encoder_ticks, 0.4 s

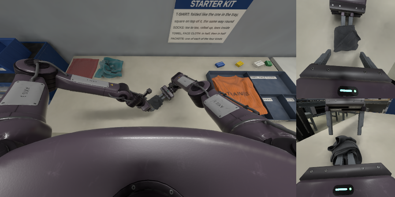R joints 58 4 -129 15 -48 92 171, 448 -71 25, -51 78 -37, 82 57 7, 11. L joints 77 31 -121 108 -24 -26 -88, 405 -8 58, 26 -42 -87, -85 -52 0, 94. Torso joints 843. Base. Head 0 63. Camera 120 0 713, 45 0 -89, 0 -100 0
2704,2089,580,2216,1497,3097,3992,11,2928,2396,667,3272,1775,1754,1047,94,843,0,0,2048,2047,2765

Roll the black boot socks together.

2697,2078,567,2193,1493,3121,3987,11,2925,2372,679,3254,1761,1756,1061,105,842,0,0,2048,2048,2765
